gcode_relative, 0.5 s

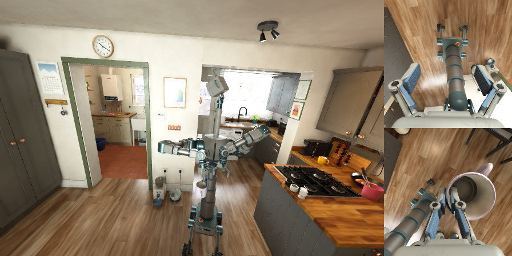R 435 -43 257, 29 25 -92, 64 -77 -1, 8. L 308 66 262, 0 0 -100, 0 -100 0, 96. Base. Camera 1260 -36 941, -94 -15 -30, -18 98 6

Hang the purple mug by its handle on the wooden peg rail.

T1 G91 G1 X0.1 Y-1.4 Z-0.1 A0.0 B0.0 C0.0 S0.0
T2 G91 G1 X0.1 Y-1.4 Z0.1
M100 (base) 83.6 -122.1 -10.6
